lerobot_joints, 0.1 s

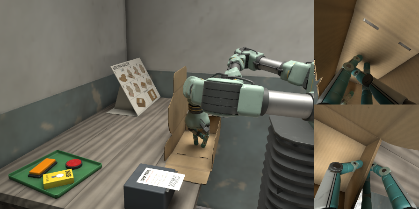R joints 102 42 -108 130 -150 94 -21, 500 -180 871, 53 -3 -85, -6 -100 0, 6, tips 0 -18 143, 1 4 146, -9 5 142. L joints 97 18 -101 95 -101 82 108, 483 -6 844, -5 -21 -98, 52 83 -21, 30, tips 0 -33 130, 14 -13 155, -15 -8 156. Torso joints 259. Base. Camera 376 939 1286, 27 -92 -29, -96 -28 0
{"right_j1.pos": 102.4, "right_j2.pos": 42.0, "right_j3.pos": -108.5, "right_j4.pos": 130.0, "right_j5.pos": -150.5, "right_j6.pos": 93.8, "right_j7.pos": -21.1, "right_grip.pos": 4, "right_thumb_x.pos": 0.0, "right_thumb_y.pos": -18.4, "right_thumb_z.pos": 142.8, "right_index_x.pos": 0.6, "right_index_y.pos": 3.9, "right_index_z.pos": 146.0, "right_middle_x.pos": -8.7, "right_middle_y.pos": 5.0, "right_middle_z.pos": 142.4, "left_j1.pos": 96.8, "left_j2.pos": 18.2, "left_j3.pos": -101.5, "left_j4.pos": 94.5, "left_j5.pos": -101.3, "left_j6.pos": 81.9, "left_j7.pos": 108.0, "left_grip.pos": 21, "left_thumb_x.pos": 0.0, "left_thumb_y.pos": -33.3, "left_thumb_z.pos": 130.4, "left_index_x.pos": 13.6, "left_index_y.pos": -12.6, "left_index_z.pos": 154.9, "left_middle_x.pos": -15.5, "left_middle_y.pos": -8.0, "left_middle_z.pos": 155.7, "t1.pos": 258.7, "forward.pos": 0.0, "left.pos": 0.0, "turn_left.pos": 0.0}

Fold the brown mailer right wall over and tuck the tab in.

{"right_j1.pos": 102.8, "right_j2.pos": 42.2, "right_j3.pos": -108.1, "right_j4.pos": 130.1, "right_j5.pos": -149.8, "right_j6.pos": 93.6, "right_j7.pos": -21.6, "right_grip.pos": 9, "right_thumb_x.pos": 0.0, "right_thumb_y.pos": -6.2, "right_thumb_z.pos": 137.0, "right_index_x.pos": -23.0, "right_index_y.pos": -13.6, "right_index_z.pos": 124.7, "right_middle_x.pos": 9.2, "right_middle_y.pos": -5.5, "right_middle_z.pos": 129.9, "left_j1.pos": 96.0, "left_j2.pos": 18.1, "left_j3.pos": -102.0, "left_j4.pos": 95.0, "left_j5.pos": -102.9, "left_j6.pos": 80.6, "left_j7.pos": 109.4, "left_grip.pos": 20, "left_thumb_x.pos": 0.0, "left_thumb_y.pos": -33.5, "left_thumb_z.pos": 130.6, "left_index_x.pos": 10.1, "left_index_y.pos": -11.9, "left_index_z.pos": 154.1, "left_middle_x.pos": -15.6, "left_middle_y.pos": -8.1, "left_middle_z.pos": 155.7, "t1.pos": 258.4, "forward.pos": -0.1, "left.pos": -0.1, "turn_left.pos": 0.0}
